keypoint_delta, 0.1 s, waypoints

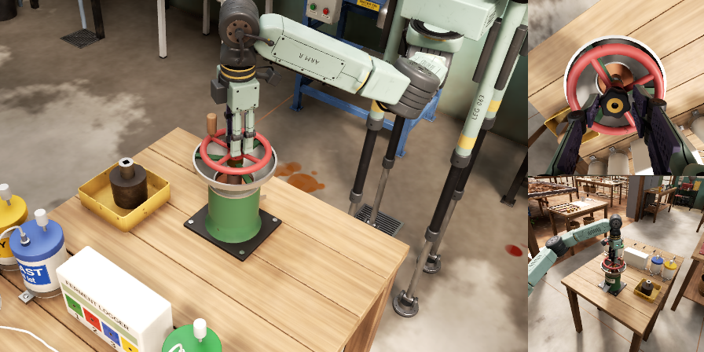R -16 654 856, 1 100 1, 41 0 -91, 45. Base. Camera 902, 4 66 75, 100 -6 0

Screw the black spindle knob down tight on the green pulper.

R500500501466501473534499523 B500500500
